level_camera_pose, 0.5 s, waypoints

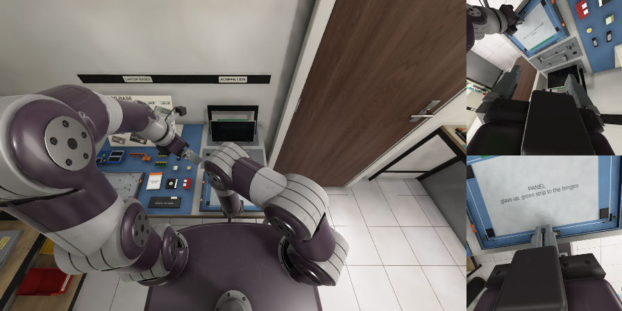R -3 821 280, 1 94 35, 100 -1 0, 7. L -155 494 359, 33 92 20, -69 9 72, 94. Base. Head 0 55. Camera 851, 0 82 57, 100 0 0
R499705320501594535600499500007 L461624340533592520431509572094 B500500500 E500500

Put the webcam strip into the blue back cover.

R499706320501594535600500500005 L461623340
